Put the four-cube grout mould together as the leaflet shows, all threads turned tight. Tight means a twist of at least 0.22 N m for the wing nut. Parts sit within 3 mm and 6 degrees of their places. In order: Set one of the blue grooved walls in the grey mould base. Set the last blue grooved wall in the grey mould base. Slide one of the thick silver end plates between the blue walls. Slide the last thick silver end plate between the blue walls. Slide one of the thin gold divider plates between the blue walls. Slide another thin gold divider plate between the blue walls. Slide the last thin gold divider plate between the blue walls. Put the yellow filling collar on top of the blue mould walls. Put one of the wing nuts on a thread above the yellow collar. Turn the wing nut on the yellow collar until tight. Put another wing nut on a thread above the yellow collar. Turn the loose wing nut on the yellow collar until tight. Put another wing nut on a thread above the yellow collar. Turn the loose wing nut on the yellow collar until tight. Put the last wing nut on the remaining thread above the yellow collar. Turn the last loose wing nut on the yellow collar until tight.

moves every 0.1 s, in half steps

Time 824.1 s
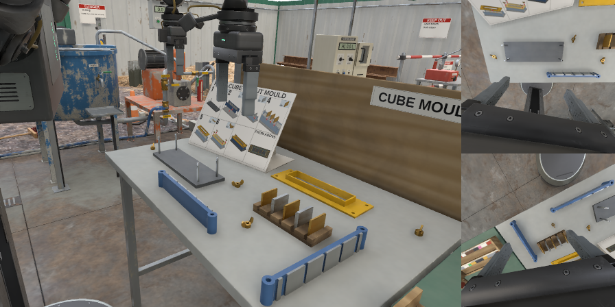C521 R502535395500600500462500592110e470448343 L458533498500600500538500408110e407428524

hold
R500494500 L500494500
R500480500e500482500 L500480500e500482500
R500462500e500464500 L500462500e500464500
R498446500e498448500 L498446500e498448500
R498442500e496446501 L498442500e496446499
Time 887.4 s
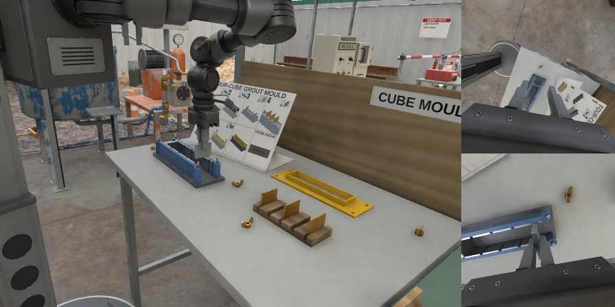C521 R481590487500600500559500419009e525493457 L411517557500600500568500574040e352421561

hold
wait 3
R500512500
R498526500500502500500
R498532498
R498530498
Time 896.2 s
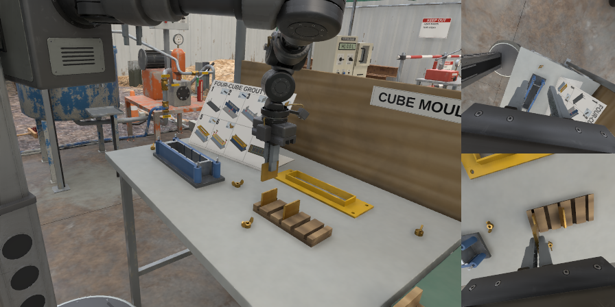C521 R526586442500600500561500421005e530490385 L411517557500600500568500574040e352421561

R393500611500502500500e530504636
R390498612e521506652
R392498613e509506666
R390498614e495510672
R393500611502502500500e482508667
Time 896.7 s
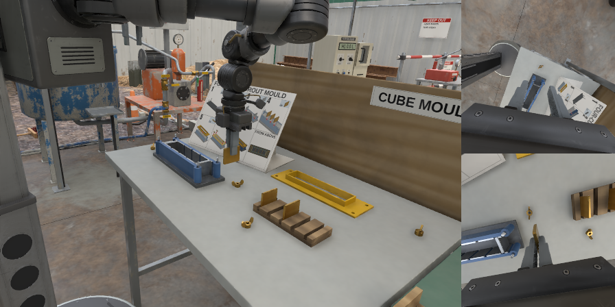C521 R501586469501600500560499420005e535492421 L411517557500600500568500574040e352421561

R393500609e467490671
R395498607e451486668
R398498604500502502500e439486660
R410500592e441504626
R428500574500502500500e446504598
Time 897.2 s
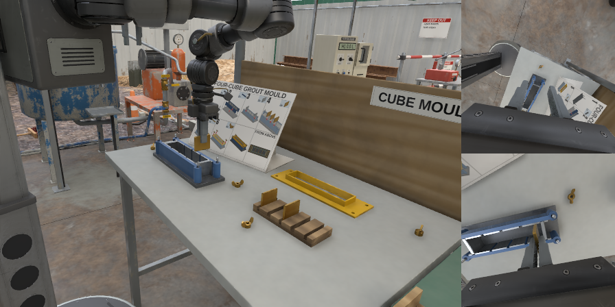C521 R478586493500600500559500419005e524490459 L411517557500600500568500574040e352421560

R450510552
R468516533
R485520516
R493516507
R500512502
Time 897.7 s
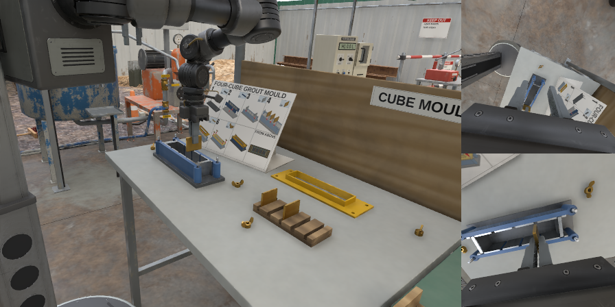C521 R473590499500600500559500419005e518494469 L411517557500600500568500574040e352421560

hold
R500502500
hold
hold
R500514498500502500500
R498528498
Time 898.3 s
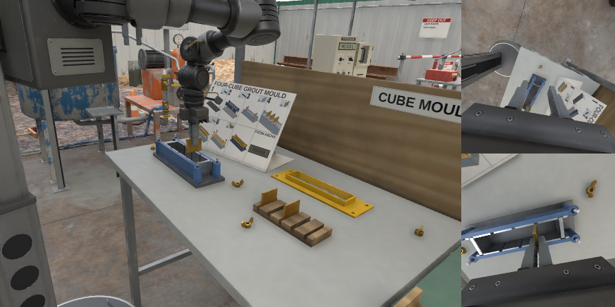C521 R473592499500600500558500419005e518495469 L411517557500600500568500574040e352421561

R498534498
R500530500
R500534500
R500544500
R500548500
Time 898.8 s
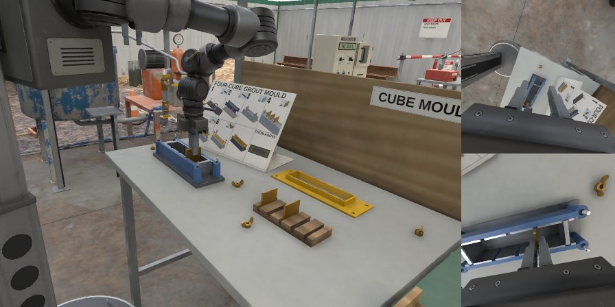C521 R472601499500600500558500419005e517502469 L411517557500600500568500574040e352421561

R500548498
R500534500
R500522500
R500508500
hold
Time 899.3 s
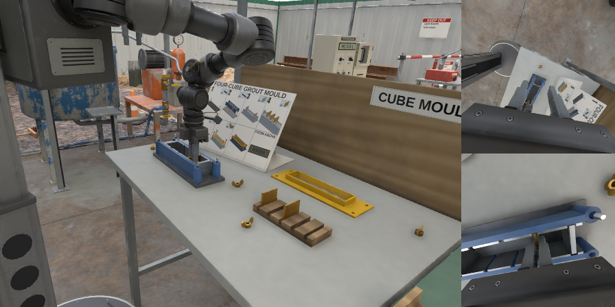C521 R472607499500600500558500419005e516508469 L411517557500600500568500574040e352421561

hold
hold
R500500500
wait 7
R500500500500500500517
hold
R500502500
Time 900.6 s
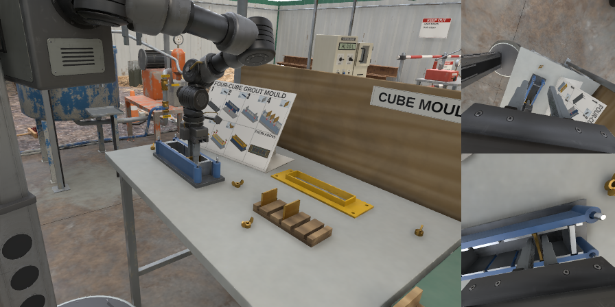C521 R472607499500600500558500419022e516508469 L411517557500600500568500574040e352421561

hold
hold
R500498498
R500488498
R500458500
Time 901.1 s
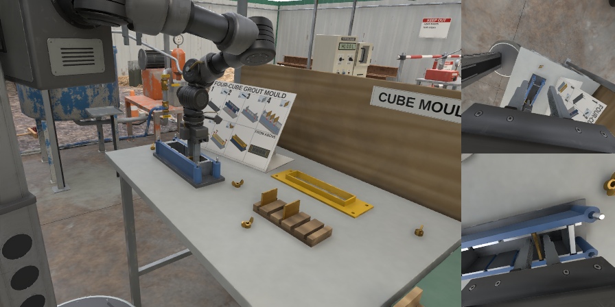C521 R472606499500600500558500418022e516508468 L411517557500600500568500574040e352421561

R500428500
R507404493
R520402479500500500506
R542422457
R565452432500498500500e551452418
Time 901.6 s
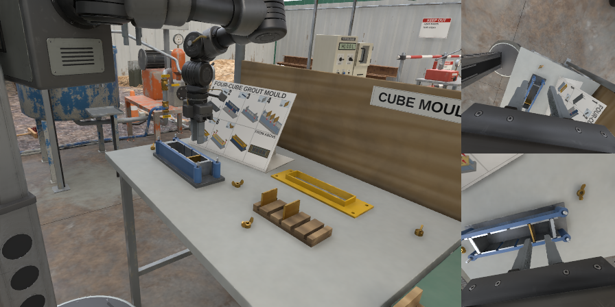C521 R477586494500600500558500419028e521494464 L411517557500600500568500574040e352421561

R587478412
R599492400
R604498395498498502500
R602502396498496500500
R602502394
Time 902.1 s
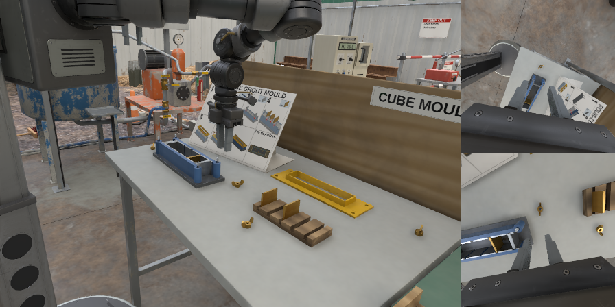C521 R500585470500600500560500420028e534490432 L411517557500600500568500574040e352421560

R602500396e515490340
R604498395500498500500e500488342
R604500397e488492350
R604502395500496500500e479498356
R602500398
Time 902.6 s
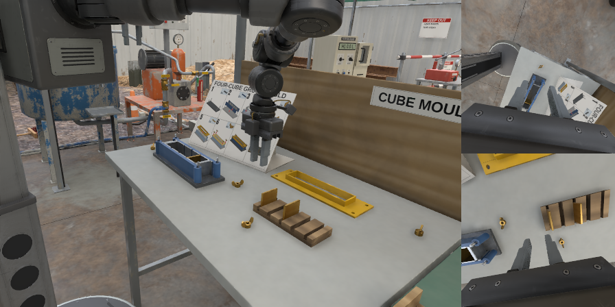C521 R524585445499600500561501421028e533488395 L411517557500600500568500574040e352421561

R597498402
R587502410
R572516428500498498500
R552534446
R532552469
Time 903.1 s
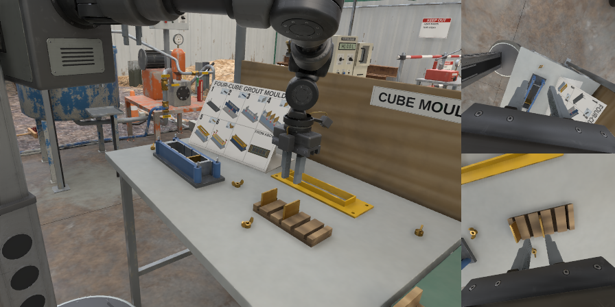C521 R541589427500600501562501422028e527490376 L411517557500600500568500574040e352421561

R515558486
R505546497
R502528500
R500510500
hold
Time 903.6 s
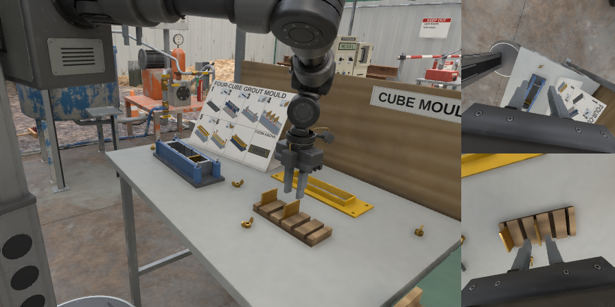C521 R543597426500600500562500422028e528492378 L411517557500600500568500574040e352421561

hold
hold
R500502502
R500514502
R500528500
R498544500
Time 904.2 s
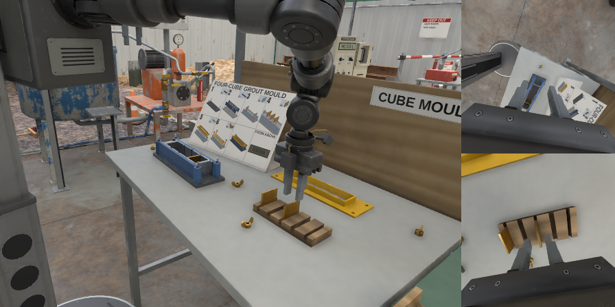C521 R542599426500600500562500422028e528493379 L411517557500600500568500574040e352421561

R500552500e509516528
R500544500e508510524
R502528500500500500500
hold
hold
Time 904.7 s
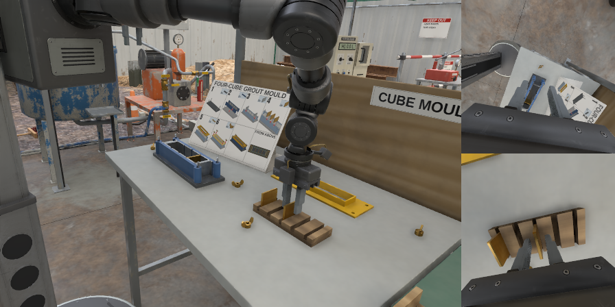C521 R543608427500600500562500422028e529495384 L411517557500600500568500574040e352421561

hold
R498500500500500500472
hold
R500500500
hold
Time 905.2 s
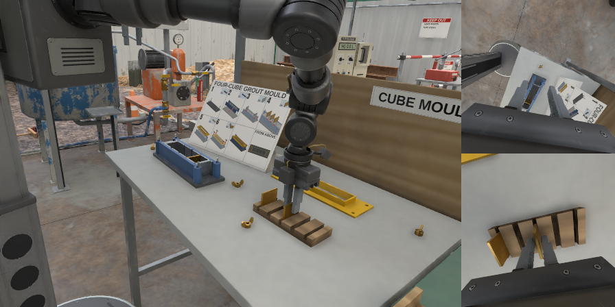C521 R542608426500600500562500422010e529496384 L411517557500600500568500574040e352421561

hold
hold
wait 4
R498482500
R498462502
R490426512
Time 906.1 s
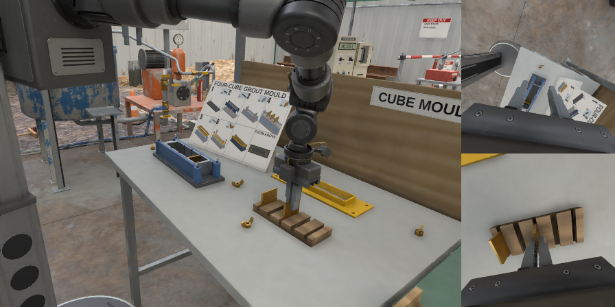C521 R542605426500600500562500422005e529494382 L411517557500600500568500574040e352421561

R475402526
R450400552
R425420576
R407454597498502500500e528484582
R397480609e532490616
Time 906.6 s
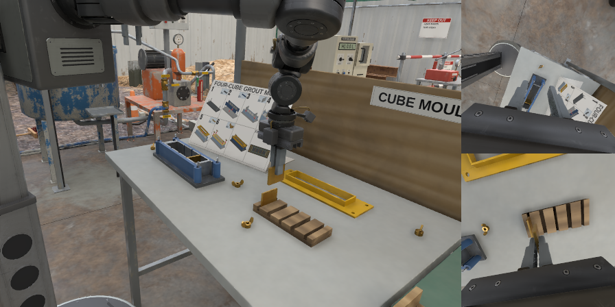C521 R530586439501600500562500422005e530489386 L411517556500600500568500574040e352421561

R392494615500502502500e527498641
R387498618e521500652
R388498614e507504662
R388498614500502500500e496506670
R390500612e481506671
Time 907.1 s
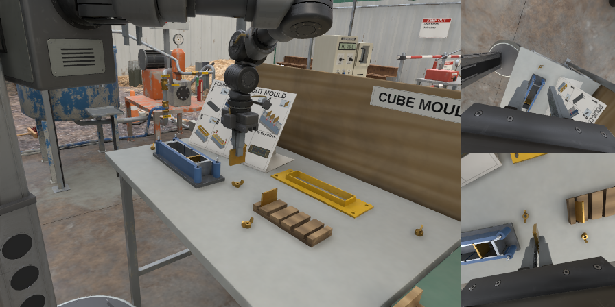C521 R505586467500600500561500421005e535489422 L411517557500600500568500574040e352421560

R392500613500504500500e466510669
R393500611e453510662
R393498609e440508654
R396498605e432502642
R402498602502502500500
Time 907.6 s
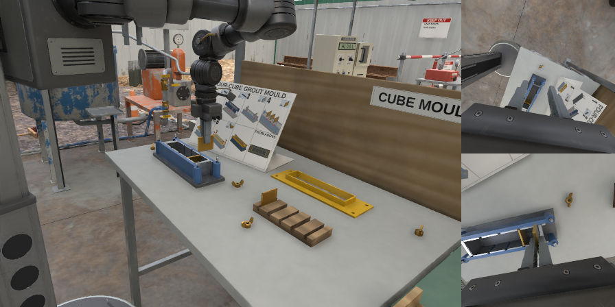C521 R480586493500600499560499420005e523491460 L411517557500600500568500574040e352421560

R415500588
R430500573
R450508552
R468516533
R483520517
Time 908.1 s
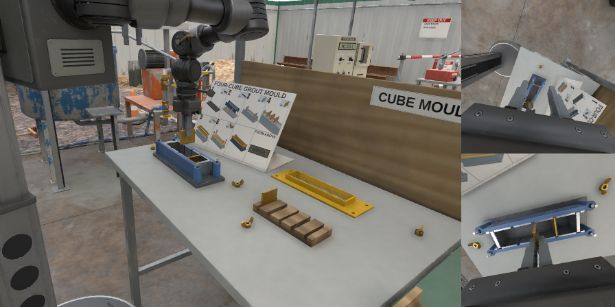C521 R465587509500600500559500419005e511494478 L411517557500600500568500574040e352421560

R493518507
R500512502
hold
R500502500
hold
hold
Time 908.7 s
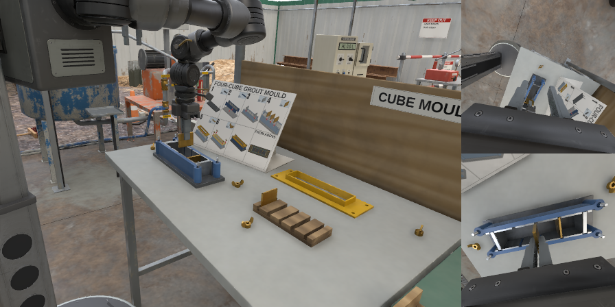C521 R464590510500600500559500419005e509496479 L411517557500600500568500574040e352421560

R500514498500502500500
R498528498
R498534498500502500500
R498530500
R500534500
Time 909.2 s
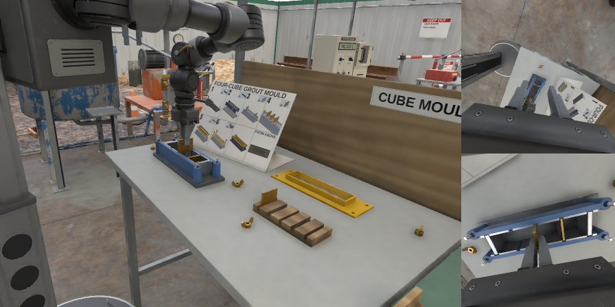C521 R464596510500600500558500419005e509500479 L411517557500600500568500574040e352421560

R500544500
R500548498
R500546500e492526501
R500534500
R500522500
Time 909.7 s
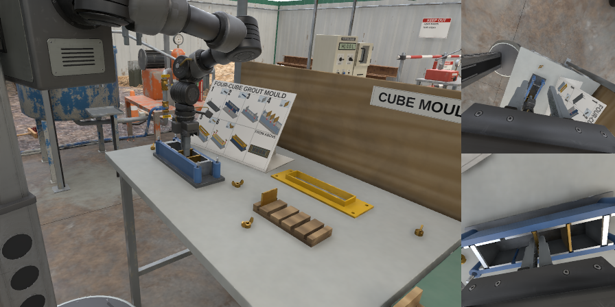C521 R464606510500600500558500419005e507507479 L411517557500600500568500574040e352421560

R500510500
hold
hold
hold
R500500500
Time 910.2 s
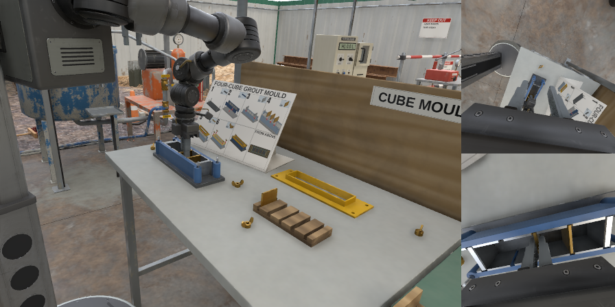C521 R464607510500600500558500419005e507508479 L411517557500600500568500574040e352421561

hold
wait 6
R500500500500500500517
R500502500
hold
hold
